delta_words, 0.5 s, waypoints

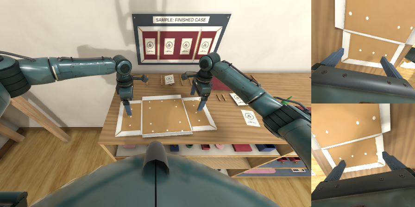R 210 436 416, -1 100 -6, -6 6 100, 110. L -127 436 389, 1 100 -6, 7 -6 -100, 110. Base. Head 0 48. Camera 488, 0 74 67, 100 0 0

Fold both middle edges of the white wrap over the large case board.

R left 21 down 1 away 7 L right 28 down 2 near 31 tipaway 4 close 40 B500500500 E500500
